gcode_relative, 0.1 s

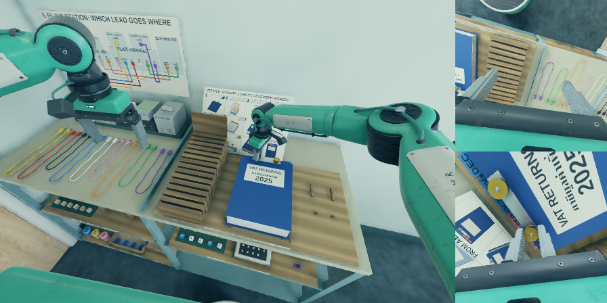R 715 -26 95, 0 0 -100, -89 46 0, 23. L 435 324 379, 0 0 -100, 0 100 0, 110. Base. Camera 137 15 681, 70 11 -70, 16 -99 0

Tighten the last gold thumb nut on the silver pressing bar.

T1 G91 G1 X0.0 Y0.0 Z0.0 A0.0 B0.0 C0.0 S0.0
